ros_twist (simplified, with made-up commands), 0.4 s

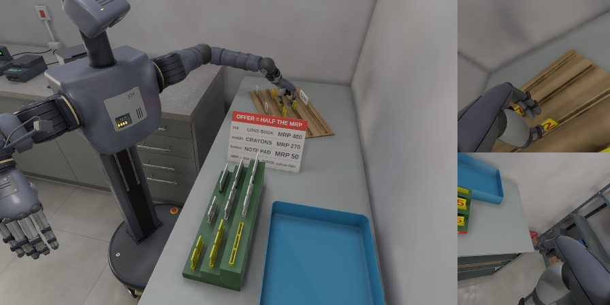R 369 -360 1155, 0 0 -100, 98 -17 0, 96, tips 15 -12 123, 21 106 124, 4 106 125, -13 107 122, -28 104 102. L 302 703 941, 1 1 -100, -61 -79 -2, 16, tips 15 -31 124, 24 -62 125, 6 -62 125, -10 -40 66, -21 -39 59. Base. Camera 884 -344 1641, -51 55 -66, 74 67 -1

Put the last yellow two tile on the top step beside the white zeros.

right_twist: {linear: {x: 0.000, y: 0.000, z: 0.000}, angular: {x: 0.00, y: 0.00, z: 0.00}}
right_gripper: {position: 0.096}
right_thumb: {thumb_x: 0.000, thumb_y: 0.000, thumb_z: 0.000}
right_index: {index_x: 0.000, index_y: 0.000, index_z: 0.000}
right_middle: {middle_x: 0.000, middle_y: 0.000, middle_z: 0.000}
right_ring: {ring_x: 0.000, ring_y: 0.000, ring_z: 0.000}
right_little: {little_x: 0.000, little_y: 0.000, little_z: 0.000}
left_twist: {linear: {x: 0.002, y: -0.001, z: -0.078}, angular: {x: 0.00, y: 0.00, z: 0.00}}
left_gripper: {position: 0.014}
left_thumb: {thumb_x: 0.000, thumb_y: -0.005, thumb_z: 0.000}
left_index: {index_x: 0.001, index_y: 0.005, index_z: 0.001}
left_middle: {middle_x: 0.000, middle_y: 0.006, middle_z: 0.000}
left_ring: {ring_x: 0.000, ring_y: 0.000, ring_z: 0.000}
left_little: {little_x: 0.000, little_y: 0.000, little_z: 0.000}
cmd_vel: {linear: {x: 0.000, y: 0.000}, angular: {z: 0.000}}
